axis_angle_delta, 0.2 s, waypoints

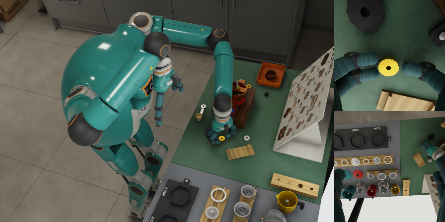R 375 -206 471, 1 0 -100, 0 100 0, 126, tips 0 -75 146, 12 74 147, -12 74 147. L 460 36 6, -2 -2 -100, 70 71 -3, 30, tips 0 25 130, 12 -22 130, -12 -22 130. Base. Camera 789 -893 1352, -35 56 -75, 91 40 -12

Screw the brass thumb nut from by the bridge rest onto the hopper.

right position: -0.1 0.0 -0.1; rotation: -0.55 0.82 0.14 0.4
left position: 0.0 0.0 -0.5; rotation: -0.14 -0.49 -0.86 0.3; gripper: 1.7; thumb: 0.0 -0.6 -0.1; index: 0.0 0.7 0.0; middle: 0.0 0.9 0.0
base: 0.0 0.0 0.0
